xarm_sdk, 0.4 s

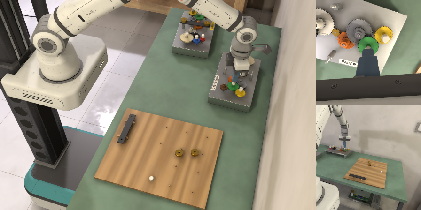R 698 152 954, 0 0 -100, 35 -94 0, 0. Base. Camera 714 -822 1893, -20 62 -76, 95 31 0
arm.set_servo_cartesian([698.3, 151.9, 953.7, -179.8, -0.2, 20.7])
arm.set_gripper_position(0)
base.move(0.0, 0.0, 0.0)

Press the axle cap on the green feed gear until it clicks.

arm.set_servo_cartesian([697.6, 151.7, 932.9, -179.8, -0.3, 20.7])
